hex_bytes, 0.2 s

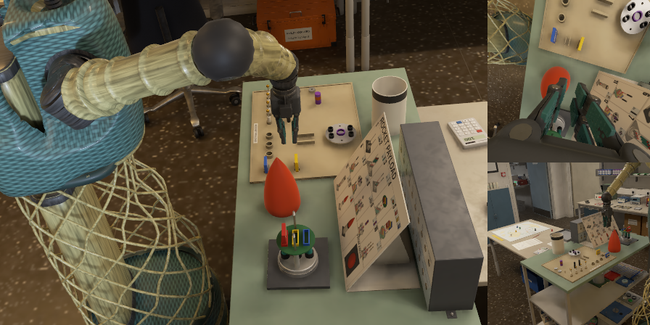R -16 1105 1329, -1 100 -1, 100 1 -4, 18. Base. Camera 1349, -9 67 74, 99 13 0

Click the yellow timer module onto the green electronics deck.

A378329097F87FA7EED62800800800
